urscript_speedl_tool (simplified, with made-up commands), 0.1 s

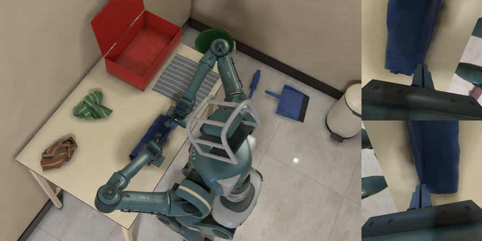R 85 1733 888, -17 99 -2, -87 -14 48, 3. L -22 1735 709, -8 98 16, 86 15 -49, 2. Base. Camera 1758, 6 88 47, 100 -7 0

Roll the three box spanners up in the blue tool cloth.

right: speedl(in_tool([0.000, 0.000, 0.000, 0.00, 0.00, 0.00]), a=5)
right: rq_move(223)
left: speedl(in_tool([0.000, 0.000, 0.000, 0.00, 0.00, 0.00]), a=5)
left: rq_move(222)
set_base([0.000, 0.000, 0.00])
